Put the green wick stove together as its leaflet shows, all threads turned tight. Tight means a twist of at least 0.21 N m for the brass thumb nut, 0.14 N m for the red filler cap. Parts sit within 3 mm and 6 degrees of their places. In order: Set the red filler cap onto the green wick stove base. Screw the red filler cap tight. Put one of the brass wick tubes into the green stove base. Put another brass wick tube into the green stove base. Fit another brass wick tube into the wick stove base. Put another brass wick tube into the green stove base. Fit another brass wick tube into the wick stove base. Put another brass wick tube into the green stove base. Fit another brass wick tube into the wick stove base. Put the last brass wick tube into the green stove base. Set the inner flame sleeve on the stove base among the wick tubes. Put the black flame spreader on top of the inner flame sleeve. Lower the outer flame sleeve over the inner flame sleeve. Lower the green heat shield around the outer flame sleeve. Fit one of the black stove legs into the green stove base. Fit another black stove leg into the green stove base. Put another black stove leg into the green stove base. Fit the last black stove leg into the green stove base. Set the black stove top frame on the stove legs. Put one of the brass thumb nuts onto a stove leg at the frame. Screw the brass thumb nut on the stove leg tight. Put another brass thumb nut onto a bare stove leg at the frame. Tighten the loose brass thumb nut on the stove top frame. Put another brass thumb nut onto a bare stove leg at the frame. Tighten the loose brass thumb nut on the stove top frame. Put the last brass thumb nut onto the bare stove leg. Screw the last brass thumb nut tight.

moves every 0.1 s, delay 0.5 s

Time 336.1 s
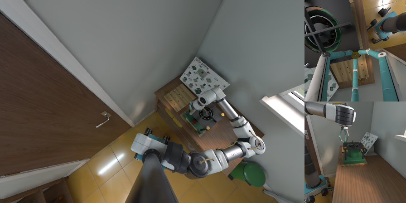C568 R589734323500600500402500521021t500484698i515509699m486509698e643670253

Rt500496500i503502500m496501500
Rt500497500m497501500
Rt500497500i503501500m497502500
Ri502501500
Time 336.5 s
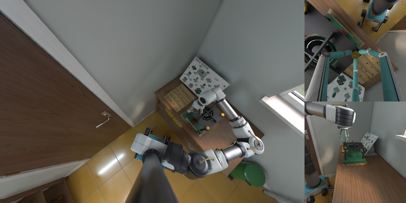C568 R590734323500600500422500563025t500482698i517510699m484510699e643670253

R499499500500496500500t500498501m498501501
R499499500500476500500
R498499500500453500500
R498499499500435499500t500499500
